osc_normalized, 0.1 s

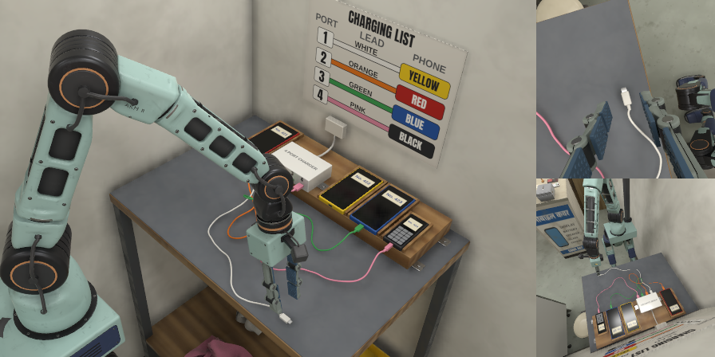R 364 -272 926, 1 -17 -99, -100 2 -1, 40. Base. Camera -196 -740 1843, 56 52 -65, 69 -72 2

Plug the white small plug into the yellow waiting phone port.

[0.001, 0.010, -0.031, -0.009, 0.009, -0.002, 0.67, 0.000, 0.000, 0.000]
